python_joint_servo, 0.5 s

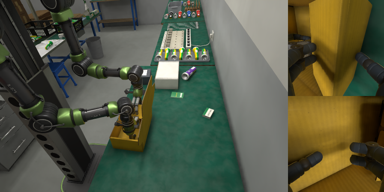R joints -26 -1 88 -11 -90 -62, 422 -14 18, 5 48 -88, 2 88 48, 43, tips 0 -30 129, 12 30 131, -12 30 130. L joints -9 -6 99 -5 -94 -85, 412 101 61, -3 -57 -82, 4 82 -57, 67, tips 0 43 142, 12 -41 142, -12 -42 143. Torso joints 718. Base. Camera 666 -632 796, -20 75 -63, 98 18 -11
right.servo_j([-0.450, -0.019, 1.534, -0.187, -1.577, -1.074])
right.gripper.move(0.043)
right.move_thumb(0.000, -0.030, 0.129)
right.move_index(0.012, 0.030, 0.131)
right.move_middle(-0.012, 0.030, 0.130)
left.servo_j([-0.154, -0.105, 1.732, -0.094, -1.642, -1.477])
left.gripper.move(0.067)
left.move_thumb(0.000, 0.043, 0.142)
left.move_index(0.012, -0.041, 0.142)
left.move_middle(-0.012, -0.042, 0.143)
torso.move(0.718)
base.move(0.000, 0.000, 0.000)

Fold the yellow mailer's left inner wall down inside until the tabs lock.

right.servo_j([-0.440, -0.020, 1.507, -0.173, -1.539, -1.083])
right.gripper.move(0.060)
right.move_thumb(0.000, -0.049, 0.134)
right.move_index(0.012, 0.029, 0.131)
right.move_middle(-0.012, 0.029, 0.130)
left.servo_j([-0.173, -0.099, 1.724, -0.120, -1.643, -1.458])
left.gripper.move(0.065)
left.move_thumb(0.000, 0.042, 0.141)
left.move_index(0.012, -0.041, 0.143)
left.move_middle(-0.012, -0.041, 0.143)
torso.move(0.717)
